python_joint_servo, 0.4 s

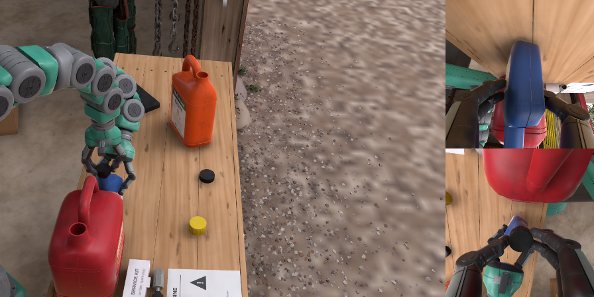R joints -2 2 4 26 -9 25 -135, 460 -226 1048, -5 -1 -100, -76 65 3, 29, tips 0 -23 145, 12 24 147, -12 23 147. L joints -36 19 10 11 30 36 143, 488 -214 938, -68 -39 -62, 50 -87 0, 46, tips 0 33 146, 12 -29 147, -12 -32 147. Camera -150 -1013 1990, 63 42 -65, 62 -77 11
right.servo_j([-0.042, 0.028, 0.070, 0.446, -0.151, 0.442, -2.361])
right.gripper.move(0.029)
right.move_thumb(0.000, -0.023, 0.145)
right.move_index(0.012, 0.024, 0.147)
right.move_middle(-0.012, 0.023, 0.147)
left.servo_j([-0.634, 0.340, 0.174, 0.195, 0.518, 0.629, 2.496])
left.gripper.move(0.046)
left.move_thumb(0.000, 0.033, 0.146)
left.move_index(0.012, -0.029, 0.147)
left.move_middle(-0.012, -0.032, 0.147)

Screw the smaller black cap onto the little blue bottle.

right.servo_j([-0.028, 0.031, 0.059, 0.454, -0.129, 0.429, -2.375])
right.gripper.move(0.015)
right.move_thumb(0.000, 0.001, 0.135)
right.move_index(0.012, 0.003, 0.139)
right.move_middle(-0.012, 0.002, 0.139)
left.gripper.move(0.031)
left.move_thumb(0.000, 0.025, 0.144)
left.move_index(0.012, -0.023, 0.146)
left.move_middle(-0.012, -0.025, 0.146)
